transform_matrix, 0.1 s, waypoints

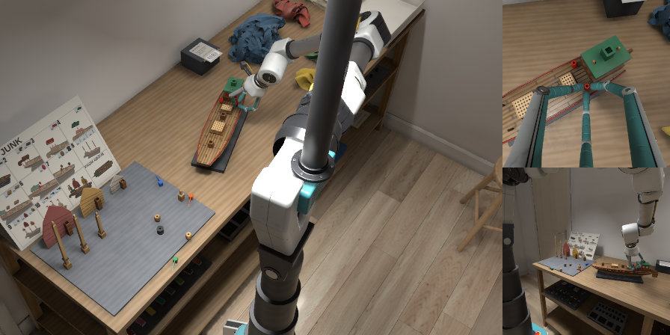R 458 -626 103, 49 -15 -86, -67 -70 -25, 11, tips 0 -12 200, 13 8 200, -7 4 198. Base. Camera -233 734 1524, 27 -59 -76, -89 -46 5
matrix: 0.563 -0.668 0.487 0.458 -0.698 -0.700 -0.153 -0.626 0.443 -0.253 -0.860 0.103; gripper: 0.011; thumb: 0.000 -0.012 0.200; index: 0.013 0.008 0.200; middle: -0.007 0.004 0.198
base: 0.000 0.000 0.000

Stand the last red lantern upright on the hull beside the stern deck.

matrix: 0.563 -0.668 0.487 0.459 -0.698 -0.699 -0.153 -0.626 0.442 -0.254 -0.860 0.104; gripper: 0.009; index: 0.012 0.008 0.199; middle: -0.008 0.004 0.198
base: 0.000 0.000 0.001
